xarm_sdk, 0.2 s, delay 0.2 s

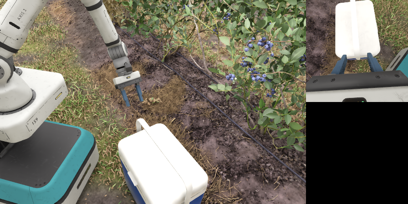R 481 198 502, 41 -40 -82, -71 -70 -1, 54. Camera 741 -484 1119, -19 74 -65, 97 25 0
arm.set_servo_cartesian([480.8, 197.6, 502.2, -179.1, -34.8, -45.7])
arm.set_gripper_position(417)

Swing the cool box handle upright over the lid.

arm.set_servo_cartesian([473.2, 205.4, 524.0, -179.2, -34.8, -45.7])
